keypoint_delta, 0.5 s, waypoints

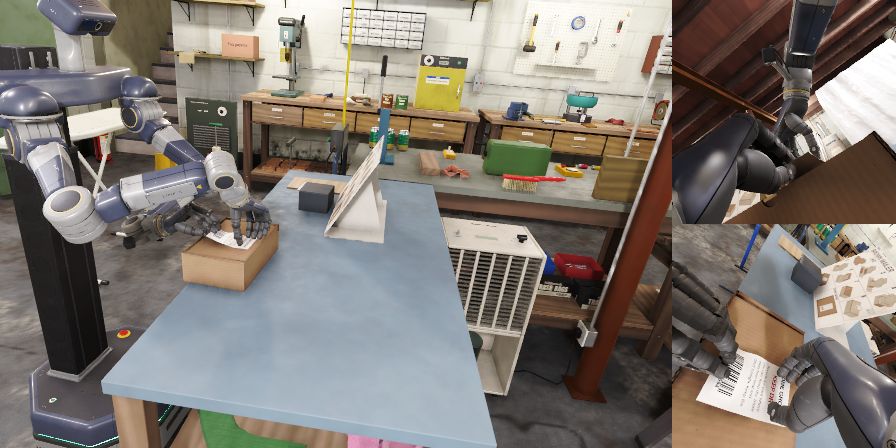R -201 481 1028, 0 100 0, 36 -1 93, 34, tips 15 22 124, 21 71 125, 4 71 125, -12 72 122, -28 74 110. L -287 474 1041, 93 31 -19, -30 95 7, 0, tips 16 -40 124, 21 -50 126, 4 -51 125, -12 -46 121, -28 -49 109. Base. Camera 575, 3 38 92, 100 -7 0

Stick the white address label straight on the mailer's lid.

R500505499499500496502500504t501500501i500500500m499502501l500500500 L500495500497512500504488498t500510499i500487500m500490500r500486500l500487501 B500500500
